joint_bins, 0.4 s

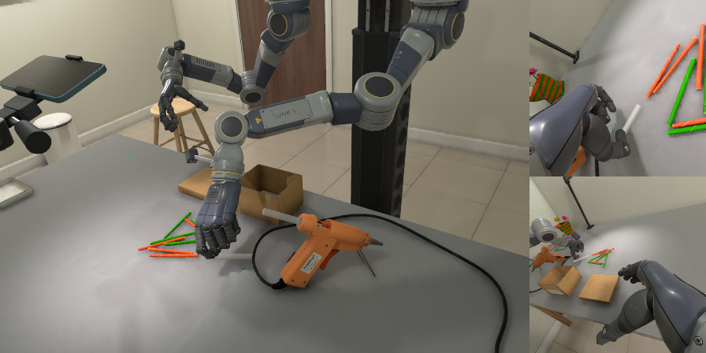R joints 91 42 -53 93 95 -91 5, 409 -343 143, -1 81 -59, 100 1 0, 96, tips 15 -12 123, 21 106 124, 4 107 126, -12 107 122, -28 104 102. L joints -8 73 -69 32 27 -69 49, 701 32 26, -3 21 -98, -99 -13 0, 19, tips 16 -23 106, 17 -71 107, 6 -43 74, -10 -40 66, -21 -39 60. Torso joints 470. Camera 1135 519 551, -66 -56 -50, -60 79 -9

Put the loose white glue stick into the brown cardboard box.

128 128 128 128 128 128 128 255 128 128 128 128 128 128 128 128 128 128 128 128 128 128 128 124 122 128 118 125 139 131 50 128 128 128 128 128 128 128 128 128 128 128 128 128 128 128 128
